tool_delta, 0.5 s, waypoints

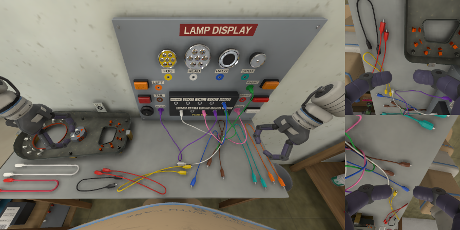R 313 436 205, -36 93 -10, 20 -3 -98, 26, tips 0 -21 130, 0 21 131. L -350 400 231, 29 95 4, -12 0 99, 26, tips 0 22 130, 0 -21 130. Base. Head 0 50. Camera 1470, 0 77 64, 100 0 0

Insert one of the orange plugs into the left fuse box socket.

R566556524467491427501t500500500i500500500 L500500500500500500499t500500500i500500500 B500500500
